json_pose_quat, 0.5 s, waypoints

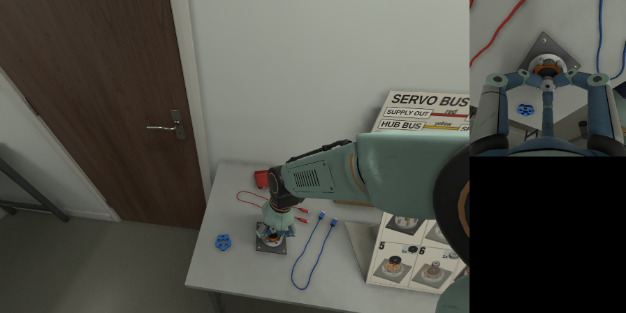R 360 135 51, 0 0 -100, -99 -15 0, 20, tips 0 -18 132, 16 8 132, -15 9 132. Base. Camera 61 221 625, 74 10 -66, 13 -99 0
{"arm": {"position": [0.360, 0.135, 0.051], "rotation": [0.000, -0.758, 0.652, -0.001], "gripper": 0.020, "thumb": [0.000, -0.018, 0.132], "index": [0.016, 0.008, 0.132], "middle": [-0.015, 0.009, 0.132]}, "base": [0.000, 0.000, 0.000]}

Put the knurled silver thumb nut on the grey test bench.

{"arm": {"position": [0.360, 0.134, 0.063], "rotation": [0.000, -0.761, 0.649, -0.001], "gripper": 0.005, "thumb": [0.000, -0.012, 0.129], "index": [0.009, 0.002, 0.126], "middle": [-0.008, 0.006, 0.128]}}
